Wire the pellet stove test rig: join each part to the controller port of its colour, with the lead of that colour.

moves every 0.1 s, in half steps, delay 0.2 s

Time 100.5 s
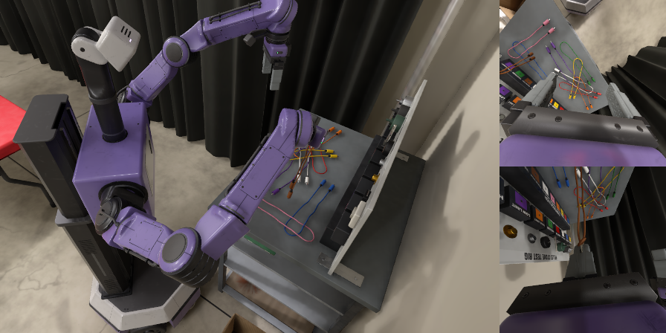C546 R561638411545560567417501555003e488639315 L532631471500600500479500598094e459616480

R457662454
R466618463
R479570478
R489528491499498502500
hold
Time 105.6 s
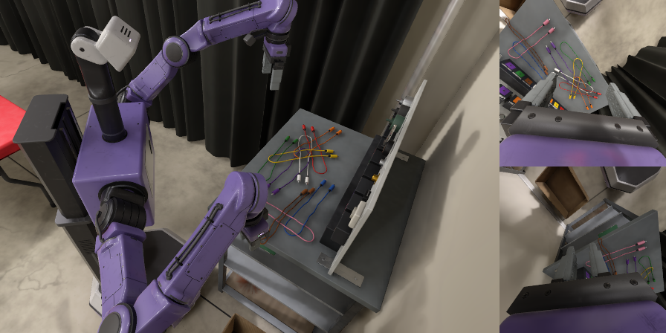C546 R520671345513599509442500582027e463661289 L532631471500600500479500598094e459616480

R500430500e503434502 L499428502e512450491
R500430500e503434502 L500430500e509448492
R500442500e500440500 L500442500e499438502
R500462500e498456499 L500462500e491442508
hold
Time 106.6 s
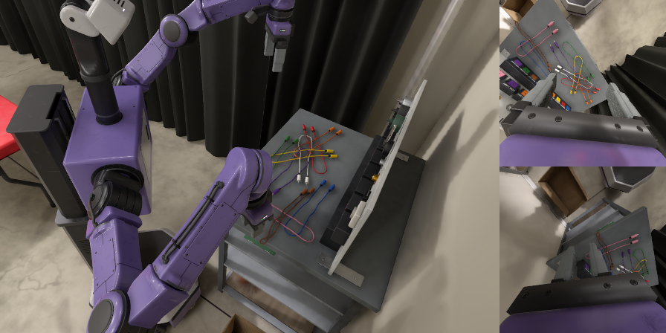C546 R520655345513599509442500582027e463645289 L532615471500600500479500598094e459601480

hold
B499500505
B497500514
B494500528
R499498504 L498498503 B491500541
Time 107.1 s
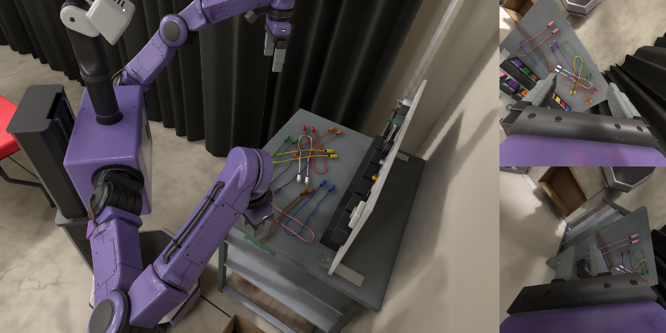C546 R520655346513599509442500581027e463645289 L531615472500600500478500598094e458600480

L496498505 B487499553
L496498505 B485499563
B483499571
R499500502 B482499576
L499500502 B481499581
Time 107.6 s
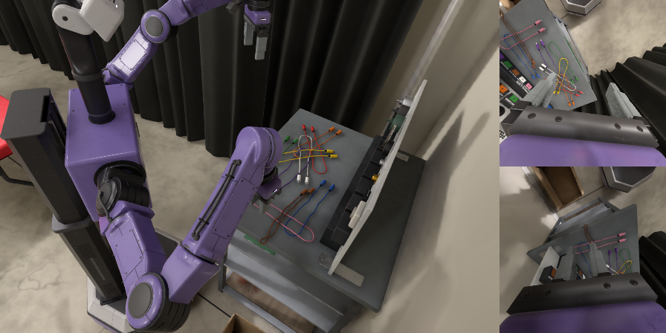C546 R524655364511599511429500570027e477645297 L514615490500600500462500593094e443600486

B481498584
B481498584
B481498580
B482499574
B484499567
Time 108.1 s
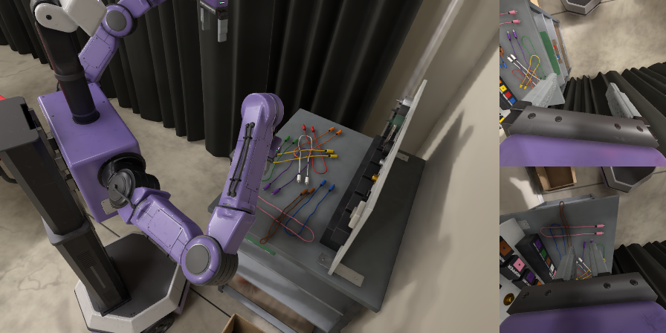C546 R524655397508599514412500547027e497645318 L478615515500600500438500578094e412600490

B486499559
L503500500 B489499549
B492499537
R501500498 B495500523
R502500497 L504500498 B498500510
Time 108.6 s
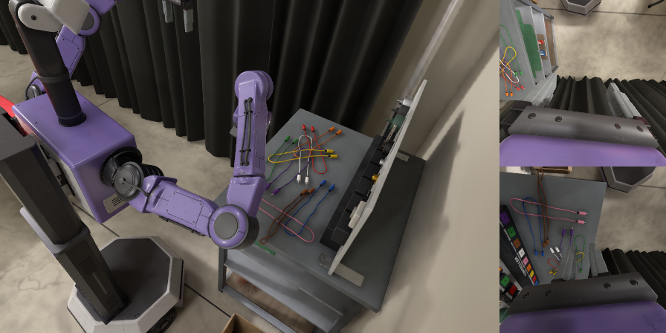C546 R518655419505599515404500528027e509645338 L448615525500600500423500563094e387600487

L505500497 B505500504
R502500497 B516500505
B529500511
B541500516
B551501520
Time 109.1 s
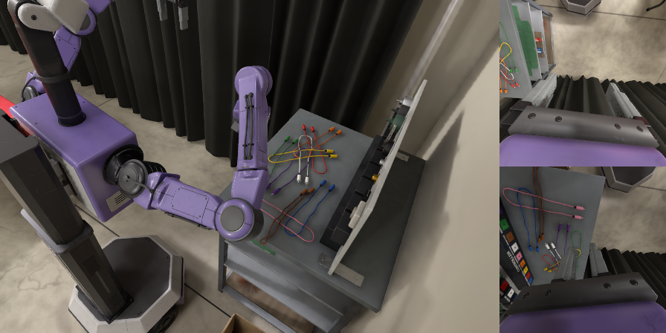C546 R520655426504599516403500524027e514645348 L447614529500600501420500560094e386601490

B560501523
R500500503 B566501525
B570501525
L500502503 B571502526
B571502526
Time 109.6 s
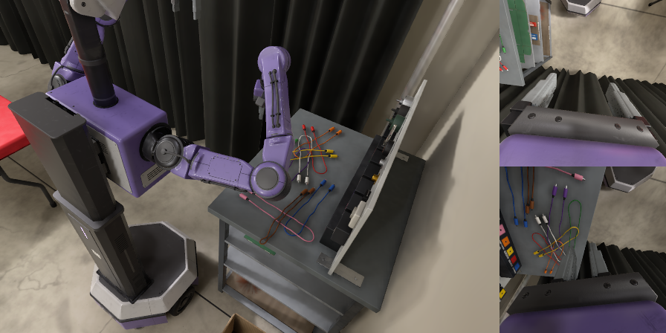C546 R534655457503599516402500518027e531645374 L454615555500600500416500555094e394601508

B568502524
B562501521
B555501519
R499498494500500500500 B546501516
B535501514
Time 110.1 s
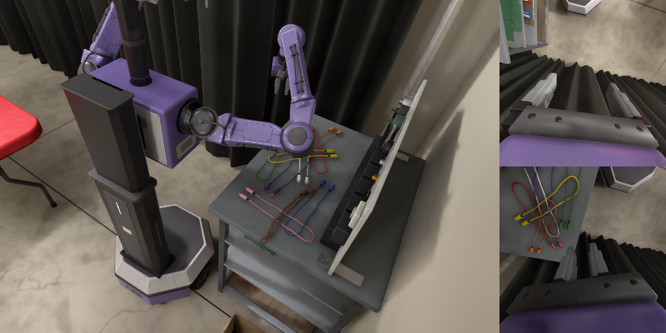C546 R548655498502599515400500509027e552645415 L460616589500600500412500548094e405601536

B523500508
R497498495
B503500497
B500500491
B501500483
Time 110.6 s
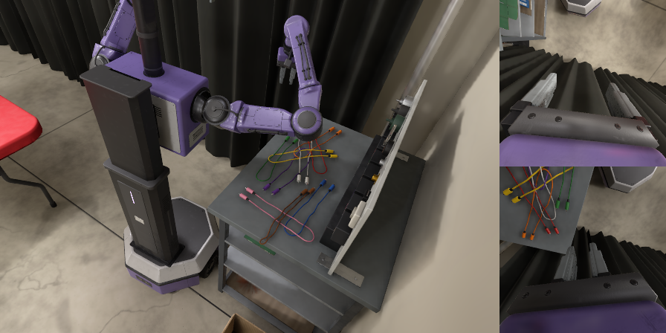C546 R552655513501599515400500506027e561645434 L461615601500600500410500545094e409601549

B501500476
R502502501 L503502502 B502500470
B503500464
L501498496 B504500458
R500498497 B504500452
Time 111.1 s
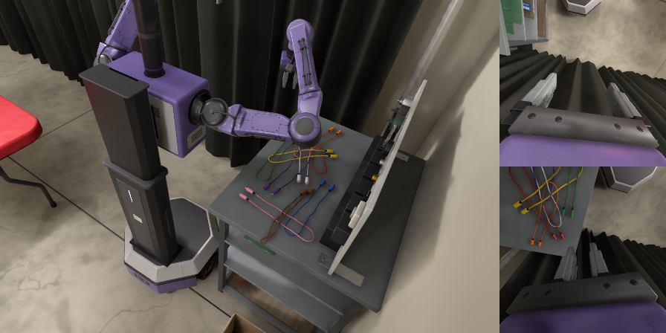C546 R556655503502599515401500514027e558645424 L473615599500600500415500552094e416601552

L503500500 B504500446
R501500498 B505500440
B505500435
B505500430
L501500498 B506500425
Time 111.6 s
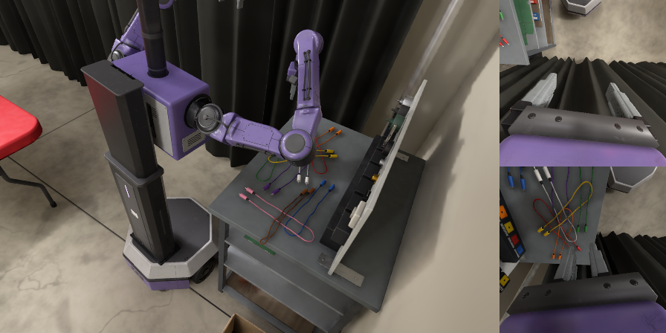C546 R561655483505599515405500531027e551645407 L496615591500600500425500566094e430601554

B506500421
B507500418
B507500416
B507500413
R498500499 B507500410
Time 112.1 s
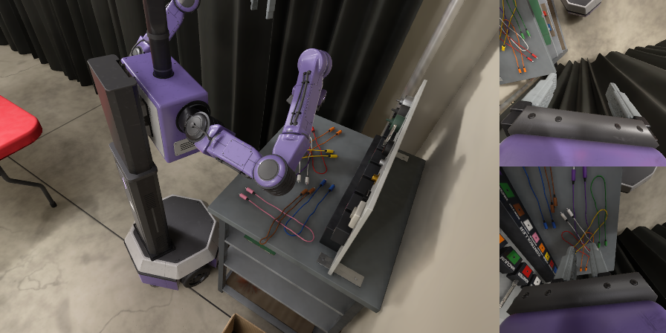C546 R563655449509599513416500555027e533645379 L528615571500600500445500583094e454601553

B507500408
B507500407
B507499407
B508499407
B508499407
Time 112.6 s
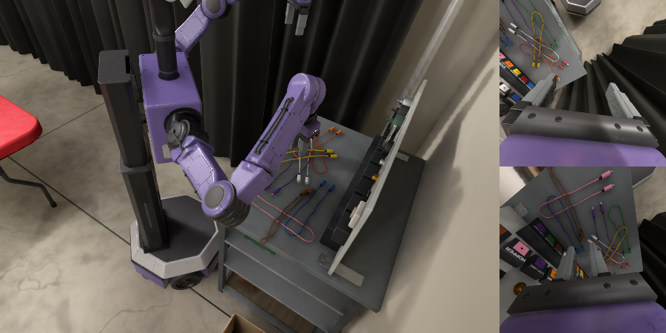C546 R551655408513599509440500580027e496646350 L560615534500600500477500597094e487601541

R500498500 B507499409
B507499410
L498498499 B507499413
B507500415
B506500419
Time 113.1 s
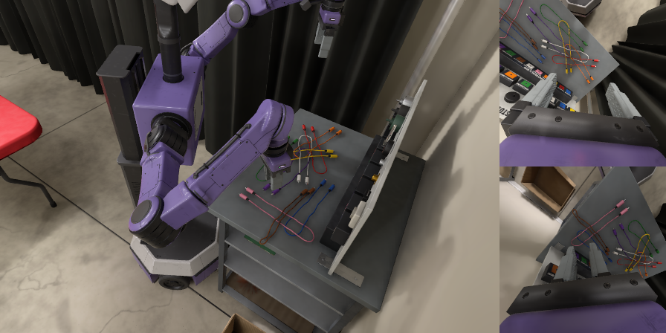C546 R531655379515599505465500594027e466646340 L576615497500600500505500600094e506601527

B506500422
B506500426
B506500431
R502500501 L500500503 B505500437
B505500442
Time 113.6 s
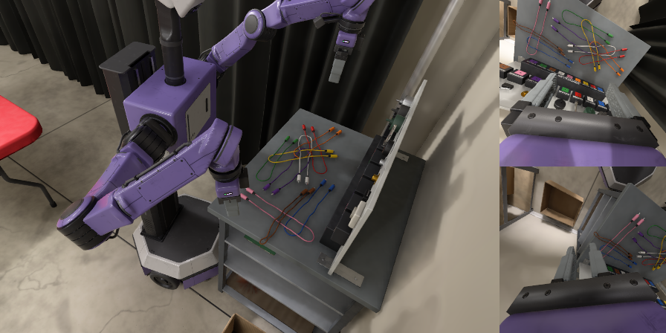C546 R505655357516599501492500600027e431646337 L580615458500600500532500595094e521601505

B504500447
B504500453
B503500459
R502500501 L500498503 B503500466
B502500472
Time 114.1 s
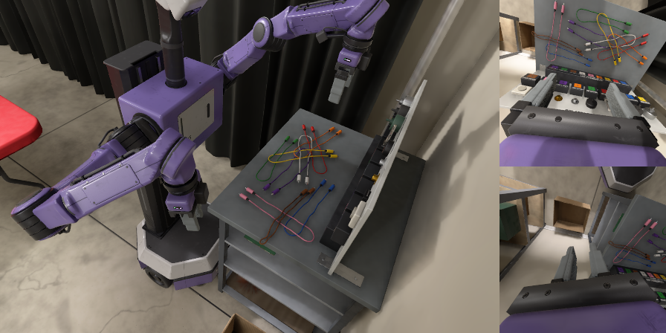C546 R484655346516599498511500599027e406645341 L577615432500600500549500587094e528601489

B502500479
B501500486
R502500501 L500500503 B501500493
hold
hold
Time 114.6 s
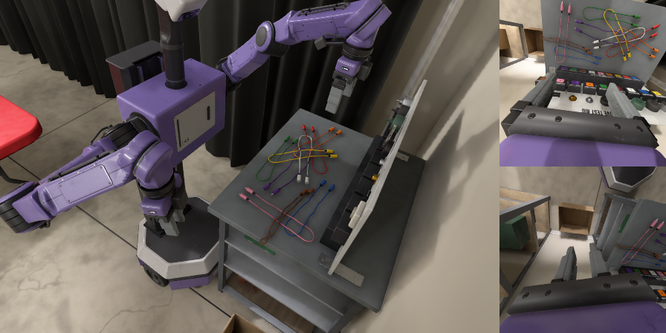C546 R475655343515599497519500598027e396645345 L574615421500600500556500583094e530601480

hold
hold
L500500500
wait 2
L514522511500488503500
L530548524502476504500
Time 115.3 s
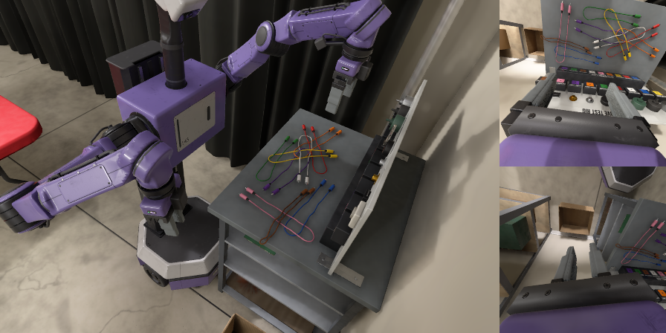C546 R475655343515599497519500598027e395645345 L574615421500600500556500583094e530601480

L551582542503460505500
L568608556503452502500
L578628569503446500500
L580640576501446493460
L580642583500448487460e515486581
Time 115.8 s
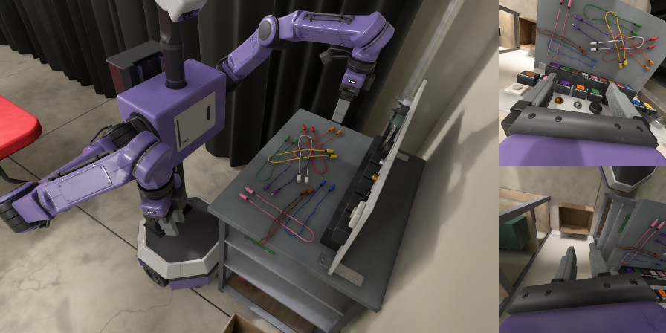C546 R475655343515599497519500598027e395645345 L582627427497600501539500592094e533599487

L576644588499452482460
L573642595499460479467
L569640600500466474500
L565638605499472472500
L560634608500478467500e497494559
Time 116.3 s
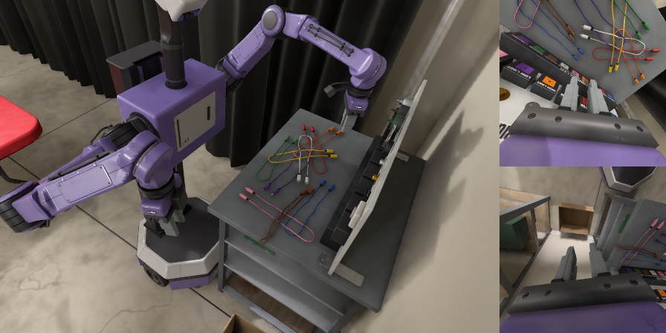C546 R475655343515599497519500598027e395645345 L597654443506600502507498600021e535596501

L556632613499482466500
L552632615498488463500
L548632614497492465500
L543630607499496466500
L533618590499498472500e508506493
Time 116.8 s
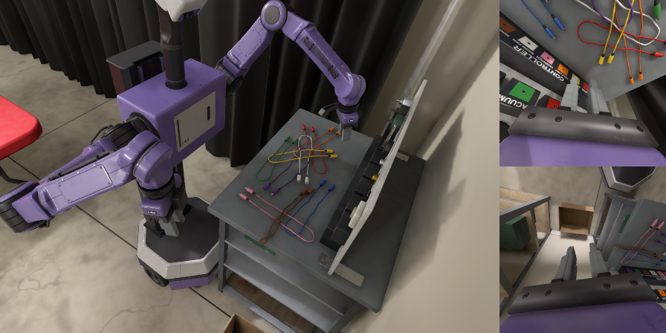C546 R475655343515599497519500598027e395645345 L609683466528596504492498600021e535595513

L525600568500500477500
L515576545
L510552526499500492500
L504532514
L502518504500500497500
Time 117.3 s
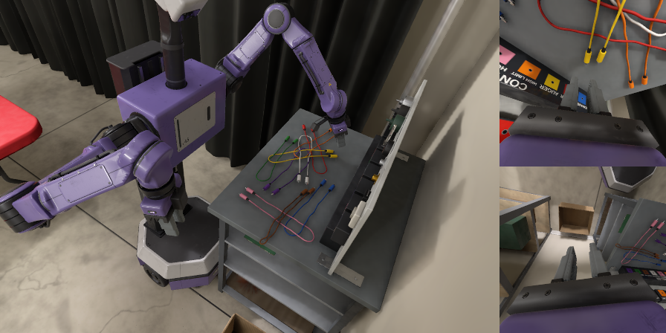C546 R475655343515599497519500598027e395645345 L614701479541591504492500600021e537596511

hold
hold
hold
hold
L493520499500498500500
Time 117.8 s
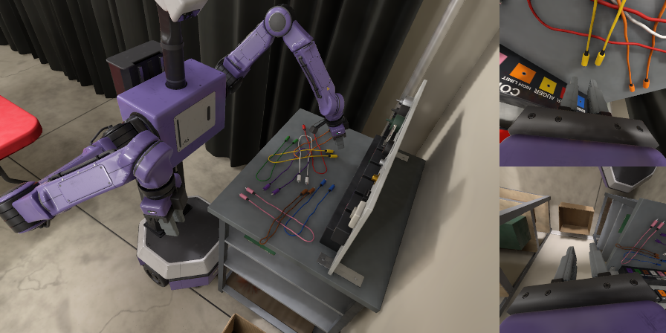C546 R475655343515599497519500598027e395645345 L614704480542591503492500600021e538597509

L486542499500496500500
L480564500500494500500
L480574497500492500500
L484566498
L490554500
L494534501
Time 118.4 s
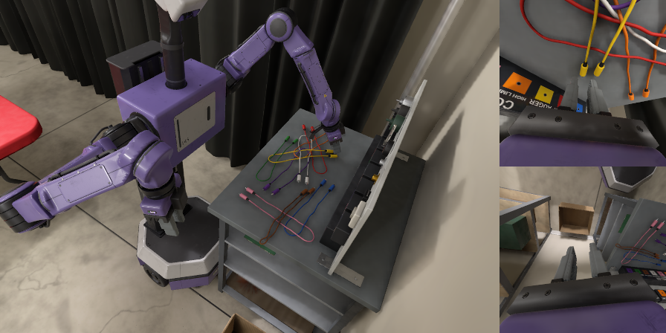C546 R475655343515599497519500598027e395645345 L612711480542591505489500599021e539599502

L497520500
L500510500
hold
hold
L500500500500500500479
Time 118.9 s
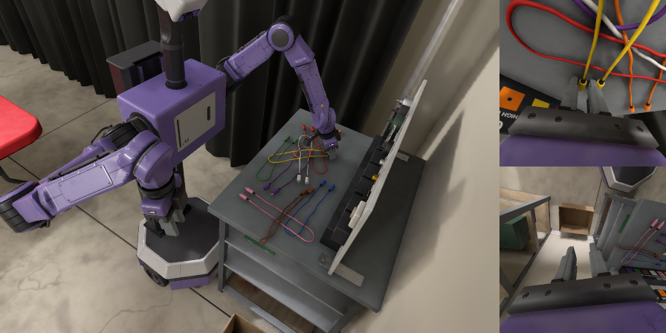C546 R475655343515599497519500598027e395645345 L611719480542591505487500599021e540602495

hold
hold
hold
hold
hold
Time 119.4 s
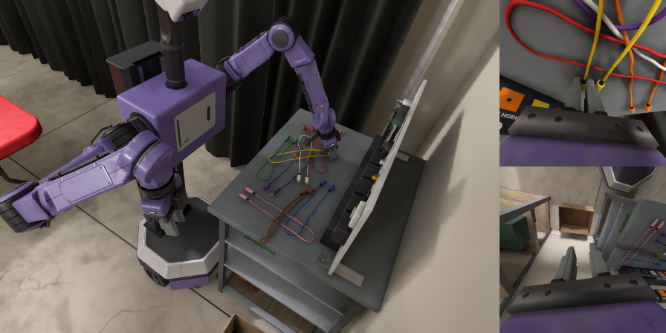C546 R475655343515599497519500598027e395645345 L611719480542591505487500599012e541602495

hold
L500470500501502498500e492484527
L501440498501506498500e481470554
L505408491501526496500
L508398481501550496500
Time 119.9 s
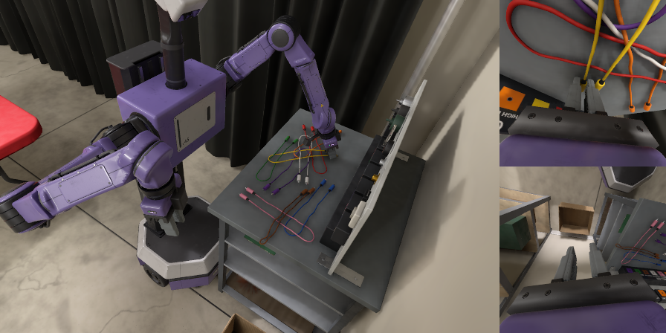C546 R475655343515599497519500598027e395645345 L611717480542590505488500599012e540601495

L514424470500584497500
L520464462501604498500
L534510460498596499500
L544538461497572498500e571588597
L542546469497542498500
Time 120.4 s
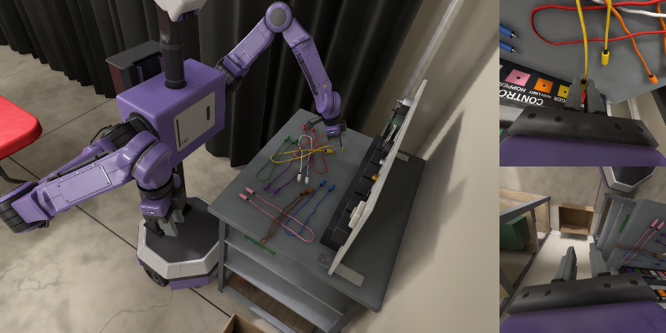C546 R475655343515599497519500598027e395645345 L612703475542590488530499596012e539598518

L533538475
L520524485500510497500
L510512490
L505506497
hold
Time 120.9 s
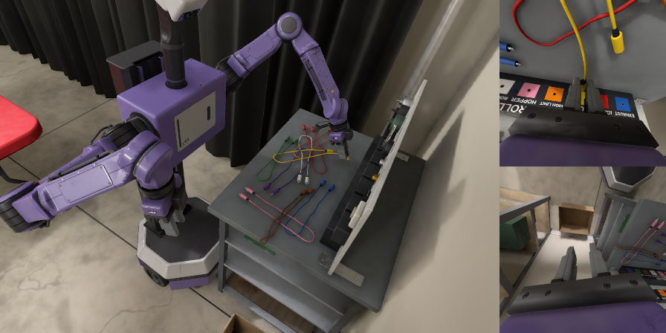C546 R475655343515599497519500598027e395645345 L619710470539589476553500585012e549610530

hold
hold
L519500489
L537500478499498502500
L549500473
L549502473
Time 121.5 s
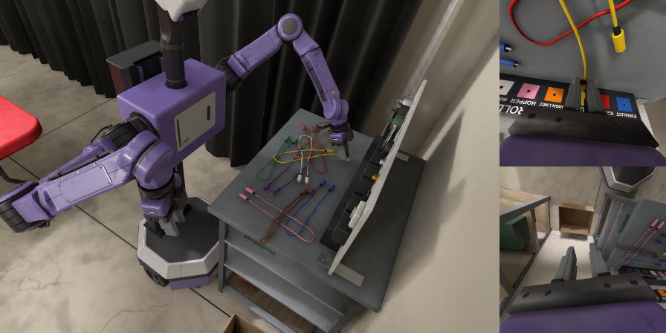C546 R475655343515599497519500598027e395645345 L620711469539589476553500585012e550611529

L543500475
L535500479500500497500
L530498481
L529500482498500496500
L528500484
